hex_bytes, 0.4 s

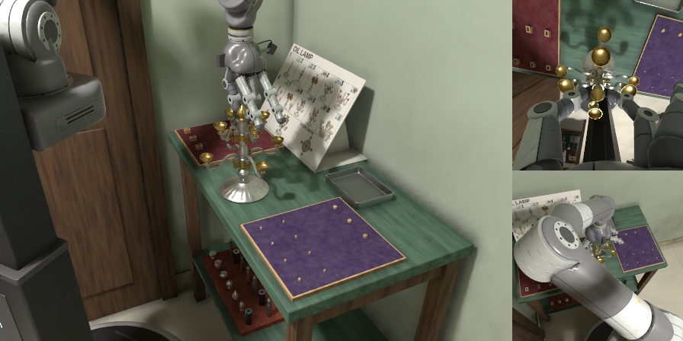R -38 465 1087, -1 100 1, 54 2 -84, 34, tips 0 -30 176, 30 125 157, 0 28 178, -30 124 157. Base. Camera 712, 0 51 86, 100 1 0

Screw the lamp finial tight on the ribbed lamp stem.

800800800800800800DD18008468018008008008007B7804800800800800800800
